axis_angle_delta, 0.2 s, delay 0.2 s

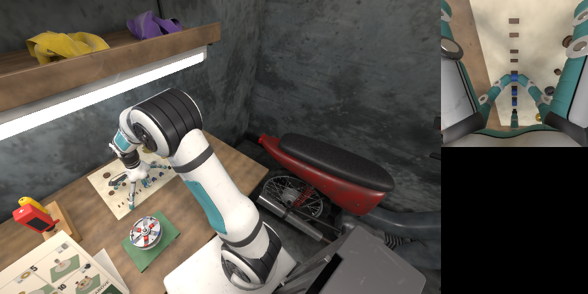R 574 144 29, 0 0 -100, 73 -68 0, 150, tips 0 -119 127, 111 -37 129, 8 10 146, -69 95 129, -12 -5 146. Base. Camera 7 138 730, 56 -43 -71, -61 -79 0

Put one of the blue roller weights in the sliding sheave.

position: -2.3 1.3 3.2; gripper: 13.5; thumb: 0.0 0.0 0.0; index: 0.0 0.1 0.0; middle: -0.4 -0.4 -0.3; ring: 0.0 0.0 0.0; little: 0.5 0.2 -0.3
base: 0.0 0.0 0.0
